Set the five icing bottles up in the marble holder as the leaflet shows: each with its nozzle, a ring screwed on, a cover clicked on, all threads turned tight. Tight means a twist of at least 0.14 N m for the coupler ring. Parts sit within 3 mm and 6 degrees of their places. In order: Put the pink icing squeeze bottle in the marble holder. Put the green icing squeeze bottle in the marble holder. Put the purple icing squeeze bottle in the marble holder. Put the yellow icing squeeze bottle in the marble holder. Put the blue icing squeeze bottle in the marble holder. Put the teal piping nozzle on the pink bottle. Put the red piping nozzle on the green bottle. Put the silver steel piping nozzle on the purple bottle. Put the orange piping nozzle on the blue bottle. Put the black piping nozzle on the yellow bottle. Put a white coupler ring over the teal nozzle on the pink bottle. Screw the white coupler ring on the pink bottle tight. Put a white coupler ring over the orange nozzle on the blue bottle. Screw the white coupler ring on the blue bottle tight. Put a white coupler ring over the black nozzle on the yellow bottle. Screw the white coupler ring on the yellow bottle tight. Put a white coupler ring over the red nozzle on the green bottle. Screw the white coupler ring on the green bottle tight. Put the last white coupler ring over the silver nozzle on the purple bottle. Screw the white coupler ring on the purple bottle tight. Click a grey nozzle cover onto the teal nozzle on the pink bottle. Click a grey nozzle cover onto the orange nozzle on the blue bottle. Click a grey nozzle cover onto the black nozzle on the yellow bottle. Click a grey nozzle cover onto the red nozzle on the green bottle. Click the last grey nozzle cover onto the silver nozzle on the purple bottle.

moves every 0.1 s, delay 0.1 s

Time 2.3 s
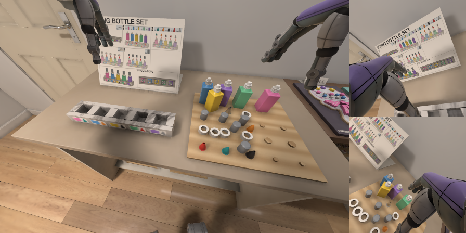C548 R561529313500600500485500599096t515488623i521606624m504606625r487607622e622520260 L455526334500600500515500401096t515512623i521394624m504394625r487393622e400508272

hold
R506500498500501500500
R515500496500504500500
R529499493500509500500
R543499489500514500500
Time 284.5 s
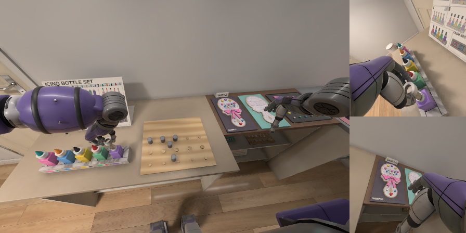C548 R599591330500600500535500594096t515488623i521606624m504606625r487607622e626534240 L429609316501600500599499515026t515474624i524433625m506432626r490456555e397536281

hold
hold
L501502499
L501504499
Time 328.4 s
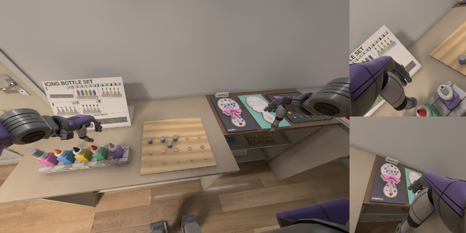C548 R599591330500600500535500594096t515488623i521606624m504606625r487607622e626534239 L416607323499600500490500401036t515479624i523428626m507428625r490460566e375534239

L561514516
L560516516e524518551
L559520516e529519551
L557526515e534524547
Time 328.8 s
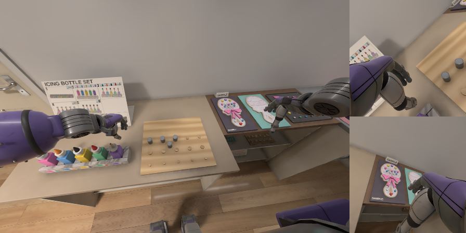C548 R599591330500600500535500594096t515488623i521606624m504606625r487607622e626534240 L442613330500600500489500401036t515479624i523428626m507428625r490460566e383541260

L553532513500501500500e536528539
L539534509e530527526
L524533506e522523515
L510524502e512515506
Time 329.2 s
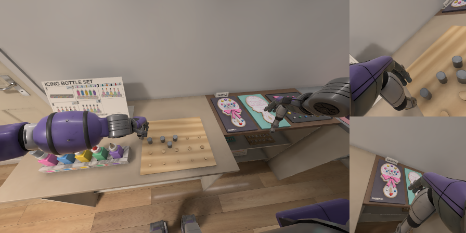C548 R599591330500600500535500594096t515488623i521606624m504606625r487607622e625534239 L463626335500600499488499401036t515479624i523428626m507428625r490460566e397552276

L504514501
L500506500
hold
hold
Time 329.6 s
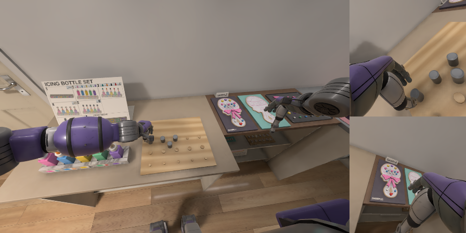C548 R599591330500600500535500594096t515488623i521606624m504606625r487607622e626534240 L466633336500600500488500401036t515479624i523428626m507428625r490460566e400556278

hold
L500511500
L500521500
L500523500
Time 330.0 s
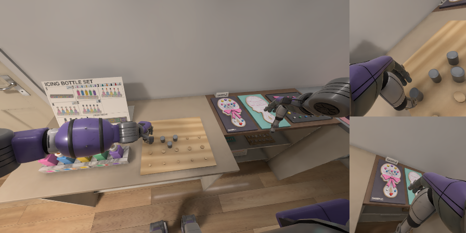C548 R599591330500600500535500594096t515488623i521606624m504606625r487607622e626534240 L466636336500600500488500401036t515479624i523428626m507428625r490460566e401557278

L500518501
L500511500
L500504500501500500500
hold
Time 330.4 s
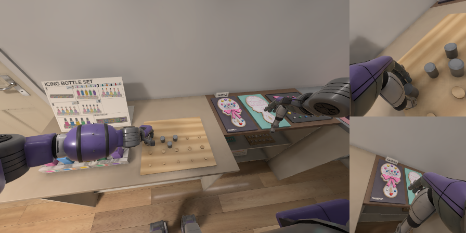C548 R599591330500600500535500594096t515488623i521606624m504606625r487607622e626534239 L465642336500600500488500401036t515479624i523428626m507428625r490460566e403561277

hold
Lt500497500i500504500m500503500
Lt500495500i500506500m500506500
hold
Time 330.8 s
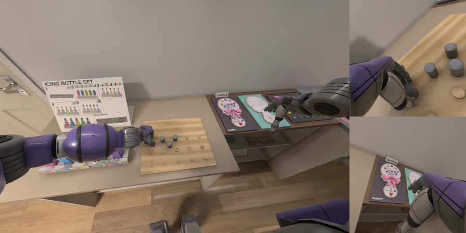C548 R599591330500600500535500594096t515488623i521606624m504606625r487607622e626534239 L466642336500600500488500401033t515478624i523429626m507429626r490460566e403562277

Lt500496500i500506500m500506500
Lt500496500i500506500m500506500
Lt500496500i500506500m500506500
Lt500501500i500507500m500506500
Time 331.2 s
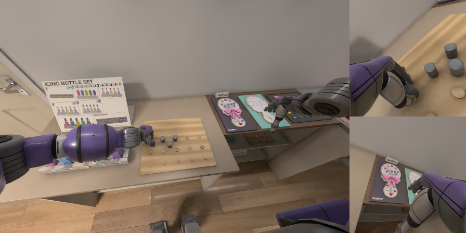C548 R599591330500600500535500594096t515488623i521606624m504606625r487607622e626534240 L466642336500600500488500401022t515473624i523436626m507436626r490460566e403562277

Lt501488497i499506498m499506497r500500499
Lt502474491i498511495m499510494r500500497
Lt504463485i498515493m499514492
L500498500r500500497
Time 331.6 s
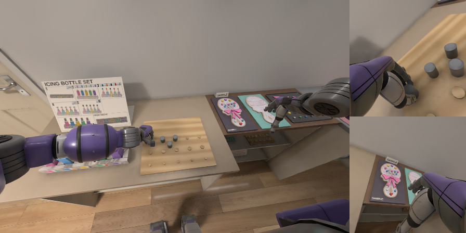C548 R599591330500600500535500594096t515488623i521606624m504606625r487607622e626534239 L466642336500600500488500401018t515472624i523439625m506439625r490460564e403562277

L500490500i497517494m499516493r500500497
L499480500i496517493e494487502
L494467498r500500497e487478499
L486456496e480472494
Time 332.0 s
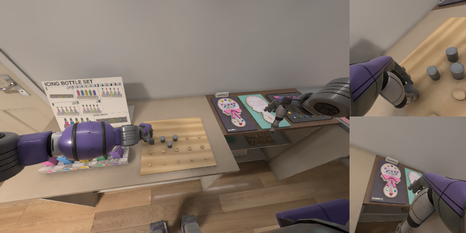C548 R599591330500600500535500594096t515488623i521606624m504606625r487607622e626534239 L465636336500600501488501401017t516471624i523438625m506438625r490460561e401559277

L473452493t503467486i498518493r500499497e472468483
L462457489e468468473
L452463486
L448472484499500500500r500499498
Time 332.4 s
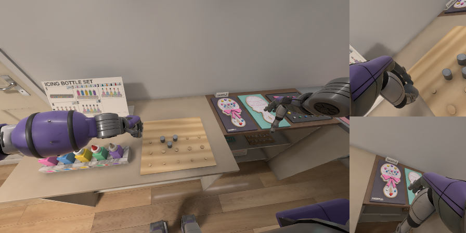C548 R599591330500600500535500594096t515488623i521606624m504606625r487607622e626534240 L453618333500600501488501401017t515471624i524438625m505438625r490459557e391547271

L444477484
L444481483
L442484482
L442486483
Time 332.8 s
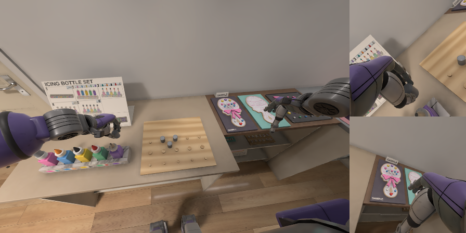C548 R599591330500600500535500594096t515488623i521606624m504606625r487607622e626534240 L430609326500600501488501401017t515471624i524438625m505438625r490458556e379538251

L442487483
L442487483
L441488483
L441489483500499500500
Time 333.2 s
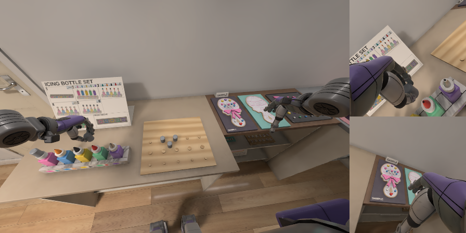C548 R599591330500600500535500594096t515488623i521606624m504606625r487607622e626534240 L406603318500600500488500401017t515471624i524438625m505438625r490458556e374533231

L441492483
L443496483
L449504485499500501500
L459510488
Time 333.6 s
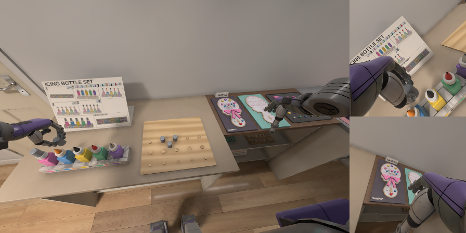C548 R599591330500600500535500594096t515488623i521606624m504606625r487607622e626534240 L381600312501600500489501401017t515471624i524438625m505438625r490458556e374531218

L476513493
L489512496
L497508499
hold
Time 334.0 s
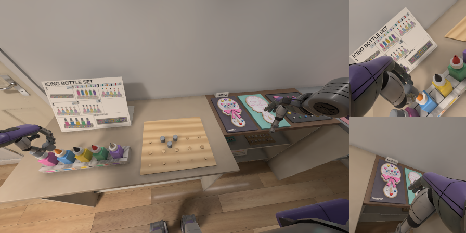C548 R599591330500600500535500594096t515488623i521606624m504606625r487607622e626534240 L373605309500600500489500401017t515471624i524438625m505438625r490458556e374531216

hold
hold
L501502501
L501505502
L501511502
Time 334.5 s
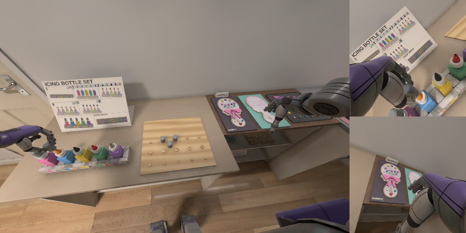C548 R599591330500600500535500594096t515488623i521606624m504606625r487607622e626534240 L373606309500600500489500401017t515471624i524438625m505438625r490458556e374531217

L500516500
L500516500
L500514500
L500512500501500500500
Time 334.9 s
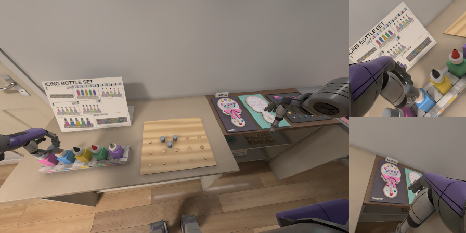C548 R599591330500600500535500594096t515488623i521606624m504606625r487607622e626534240 L373612310500600500489500401017t515471624i524438625m505438625r490458556e374532219

L500511499
L500510500
L500511499
L500507499
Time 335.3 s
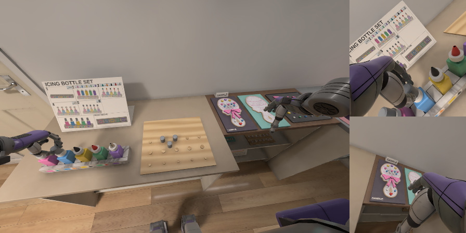C548 R599591330500600500535500594096t515488623i521606624m504606625r487607622e625534240 L372615310500600501489501401017t515471624i524439625m505439625r490458556e374533221

L500501499
L500498500
L500496500
L500496500
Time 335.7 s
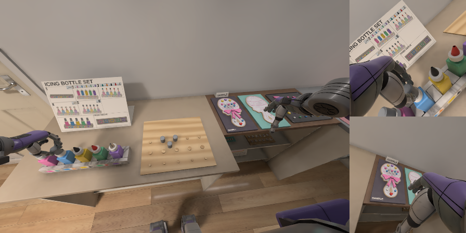C548 R599591330500600500535500594096t515488623i521606624m504606625r487607622e626534240 L373615309500600500489500401017t515471624i524439625m505439625r490458556e374532220

hold
hold
hold
L500501500
L500503500
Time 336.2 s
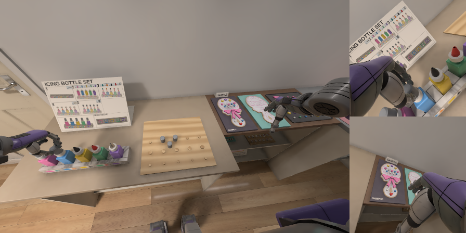C548 R599591330500600500535500594096t515488623i521606624m504606625r487607622e626534240 L373614309500600501489500401017t515471624i524439625m505439625r490458556e374532220

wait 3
Lt502482494i498509497m500508496
L500499500t500499500i500501500m500501500
Lt500501500i500499500m500499500
L500498500t500501500i500498500m500498500
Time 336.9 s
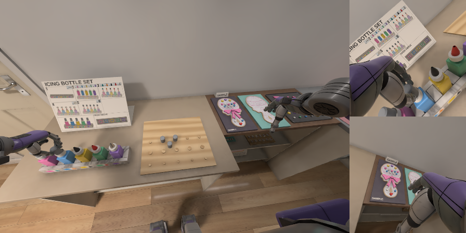C548 R599591330500600500535500594096t515488623i521606624m504606625r487607622e626534240 L373615309500600500489500401019t515472624i524438625m505438625r490458556e374532220

L501490500t500501500i500498500m500498500
L504481501t500502500i500497500m500497500
L517474504500501500500t500507500i500492500m500491500r500501504
L533474508t500506500r500502506
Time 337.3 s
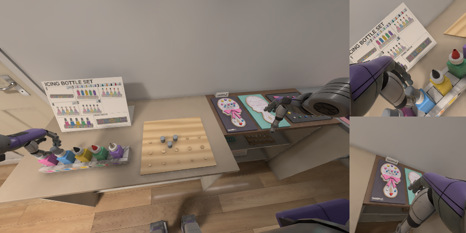C548 R599591330500600500535500594096t515488623i521606624m504606625r487607622e626534240 L373610310500600501489501401024t515475624i524436625m505435625r490458556e374532219

L548481513499502500500t500503500m501494500r500502506
L556492516499502500500r500501506
L561501517500503500500i500499500
L561506516r500500503
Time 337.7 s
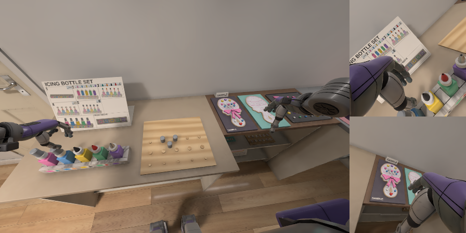C548 R599591330500600500535500594096t515488623i521606624m504606625r487607622e626534240 L391603314499600500487500401036t515479624i524428625m506427625r490460562e374531221

L563509516500502499500r500500502
L561510516500503499500e504509542
L561510516500503500500e507510546
L561510517500503500500e511512549
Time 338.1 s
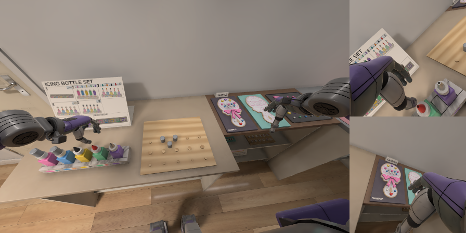C548 R599591330500600500535500594096t515488623i521606624m504606625r487607622e626534240 L416606321500600500483500401036t515479624i524428625m506427625r490460566e375535235

L561512516500503499500e515516549
L562511516
L561512516500502500500
L559512516500503500500
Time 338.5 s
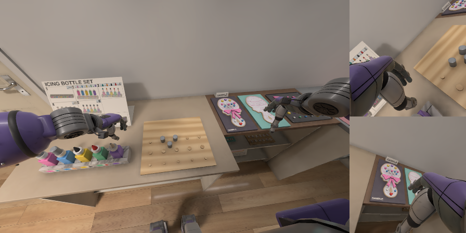C548 R599591330500600500535500594096t515488623i521606624m504606625r487607622e626534240 L442611327500600500479500402036t515479624i524428625m506427625r490460566e381542256

L559515515500503500500e534519546
L558517515501503500500e538520543
L555524514e541523537
L549530513500502500500
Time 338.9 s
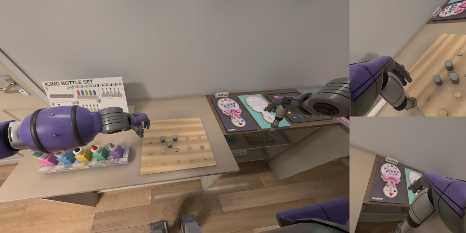C548 R599591330500600500535500594096t515488623i521606624m504606625r487607622e626534240 L467616334500600500475500403036t515479624i524428625m506427625r490460566e395550276

L537532510
L523531506
L510524502501501500500
L503514500
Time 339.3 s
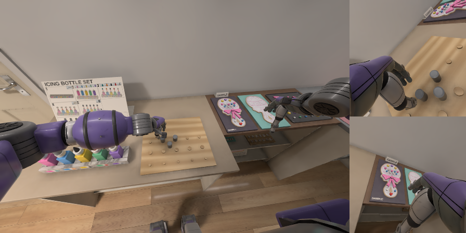C548 R599591330500600500535500594096t515488623i521606624m504606625r487607622e625534240 L483629338500600499474499403036t515479624i524428625m506427625r490460566e409560284

L500506500
hold
hold
hold
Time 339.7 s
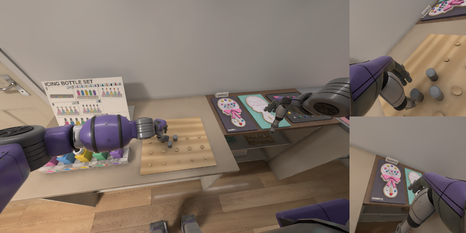C548 R599591330500600500535500594096t515488623i521606624m504606625r487607622e626534240 L484633338500600500473500404036t515479624i524428625m506427625r490460566e411562284

L499510500
L499521500
L500524500e506510498
L500519500e505507499
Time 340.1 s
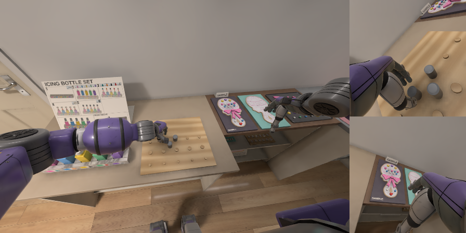C548 R599591330500600500535500594096t515488623i521606624m504606625r487607622e626534240 L483638338500600500473500404036t515479624i524428625m506427625r490460566e412564283

L500510500500500499500
hold
hold
L500500500
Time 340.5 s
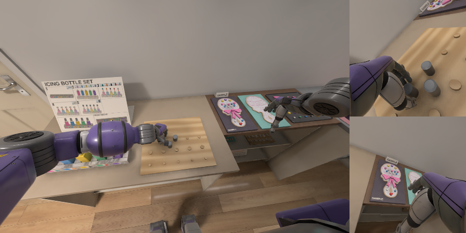C548 R599591330500600500535500594096t515488623i521606624m504606625r487607622e626534240 L483642338500600500473500404036t515479624i524428625m506427625r490460566e413566283

Lt500497500i500503500m500503500
Lt500495500i500505500m500505500
Lt500495500i500505500m500505500
Lt500495500i500506500m500505500
Lt500496500i500506500m500505500
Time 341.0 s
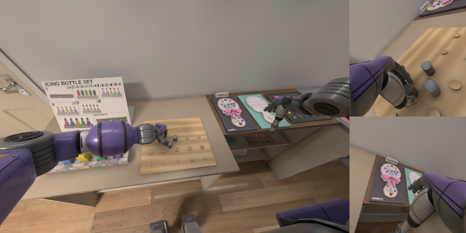C548 R599591330500600500535500594096t515488623i521606624m504606625r487607622e626534240 L483642338500600500473500404027t515474624i524433625m506432625r490460566e413566283

Lt500496500i500506500m500505500
Lt500501500i500506500m500506500
Lt500493499i499504499m500503499
Lt502479494i498509497m499508496r500499498
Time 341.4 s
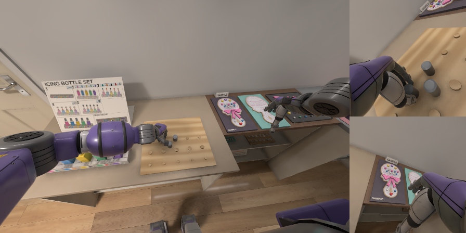C548 R599591330500600500535500594096t515488623i521606624m504606625r487607622e626534240 L483642338500600500473500404022t515474625i524438626m507437626r490460566e413566283

Lt504466486i497513494m499513493r500500497
L500499500t504465484i497516493m499515492
L500489500t504465485i497518493m499517493r500500497
L498477500t504467486i497520493m499518492r500500497
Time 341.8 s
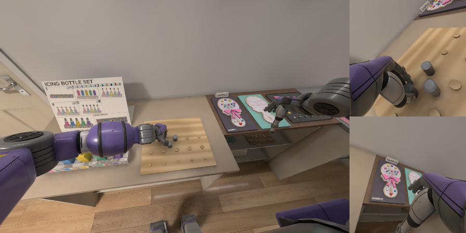C548 R599591330500600500535500594096t515488623i521606624m504606625r487607622e626534240 L483641338500600500473500404017t515469624i524437625m506437625r490460563e413566283

L491462498
L482451494m501517492r500500497e475470497
L467450490e465465488
L454456487e459466476
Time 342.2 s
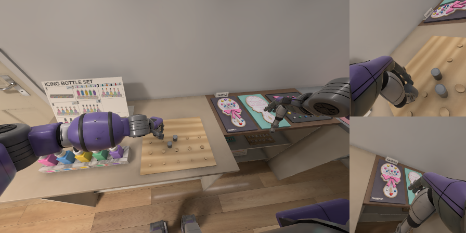C548 R599591330500600500535500594096t515488623i521606624m504606625r487607622e625534240 L478625336500600501473501404017t515470624i524438626m505438625r490460560e406559282

L445465484499499500500t504466485r500499498e456470464
L441472482e458472457
L438479481e462474450
L436482481r500499498e466476445
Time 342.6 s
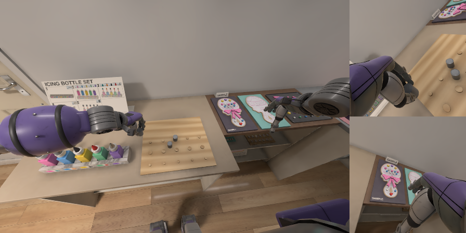C548 R599591330500600500535500594096t515488623i521606624m504606625r487607622e626534239 L456611330500600500474500404017t515470624i525438626m506437625r490459558e389546269

L436483481e473478443
L435486480e478481442
L436485481500499500500e484482444
L436488481
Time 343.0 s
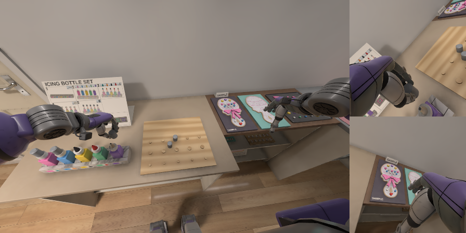C548 R599591330500600500535500594096t515488623i521606624m504606625r487607622e626534240 L429604322500600500474500404017t515470624i525438626m506437625r490458556e377537246

L436489481
L436492481
L442501483500500501500
L449509485
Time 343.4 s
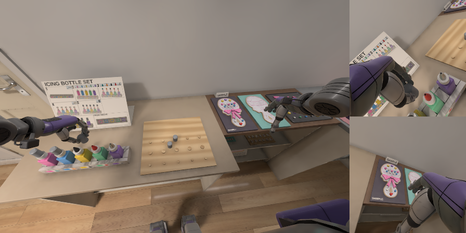C548 R599591330500600500535500594096t515488623i521606624m504606625r487607622e626534239 L403600314501600500475501403017t515470624i525438626m506437625r490458556e374532225

L468513490
L485513495
L496509499
hold
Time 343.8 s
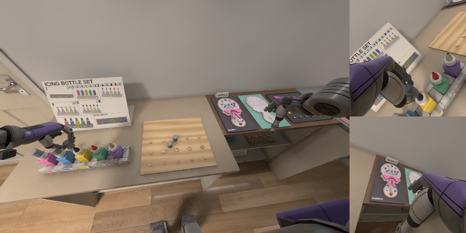C548 R599591330500600500535500594096t515488623i521606624m504606625r487607622e626534239 L391605311500600500475500403017t515470624i525438626m506437625r490458556e374531219

hold
hold
L501501501
L501504501
L501511501
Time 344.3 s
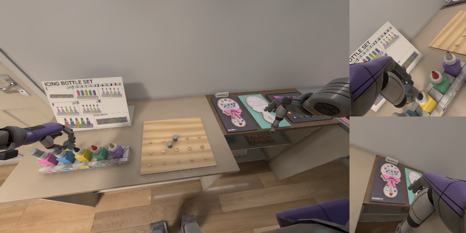C548 R599591330500600500535500594096t515488623i521606624m504606625r487607622e626534239 L391606311500600500475500403017t515470624i525438626m506437625r490458556e374531219

L500517500
L500517500
L500514500
L500512500
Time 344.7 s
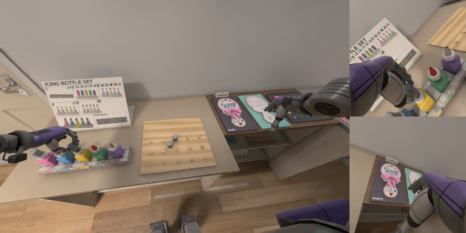C548 R599591330500600500535500594096t515488623i521606624m504606625r487607622e626534239 L392612311500600500475500403017t515470624i525438626m506437625r490458556e374532222

L500511500
L500510500
L500511499
L500507499
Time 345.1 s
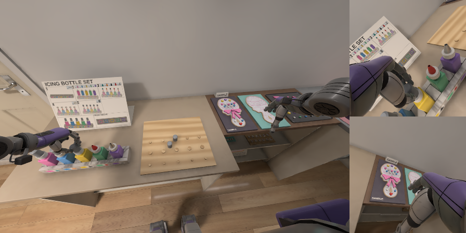C548 R599591330500600500535500594096t515488623i521606624m504606625r487607622e625534240 L391615312500600501475501403017t515470624i524439626m507438625r490458556e374533223

L499501499
L499498499
L499496500
hold
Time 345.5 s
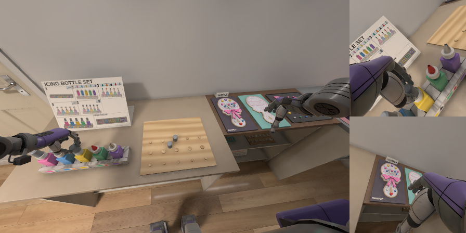C548 R599591330500600500535500594096t515488623i521606624m504606625r487607622e626534239 L392614311500600500475500403017t515471624i524439626m507438625r490458556e374533222

hold
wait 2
L500501500
L500503500
hold
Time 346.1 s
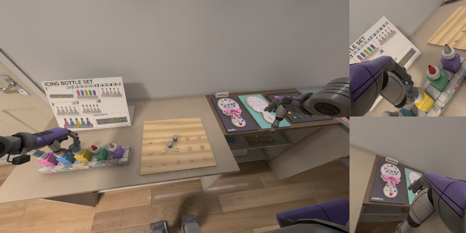C548 R599591330500600500535500594096t515488623i521606624m504606625r487607622e626534239 L391614311500600500475500403017t515471624i524439626m507438625r490458556e374533222

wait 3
L500500500t503473490i497513495m499513494r500499500
Lt501491498i499505499m500505499
L500499500t500501500i500499500m500499500r500501500
L500498500t500501500i500499500r500501500
